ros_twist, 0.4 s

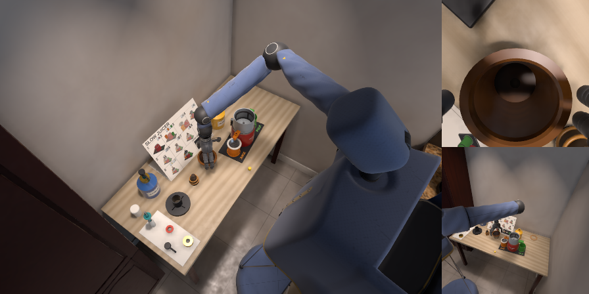R 740 -100 88, -1 1 -100, -82 57 1, 129, tips 0 -77 176, 15 75 178, -15 75 178. Base. Camera 103 435 1418, 39 -40 -83, -72 -69 0

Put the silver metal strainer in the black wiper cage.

twist: {linear: {x: 0.000, y: 0.000, z: 0.000}, angular: {x: 0.00, y: 0.00, z: 0.00}}
gripper: {position: 0.106}
thumb: {thumb_x: 0.000, thumb_y: 0.022, thumb_z: 0.000}
index: {index_x: 0.000, index_y: -0.029, index_z: 0.000}
middle: {middle_x: 0.000, middle_y: -0.026, middle_z: 0.000}
cmd_vel: {linear: {x: 0.000, y: 0.000}, angular: {z: 0.000}}
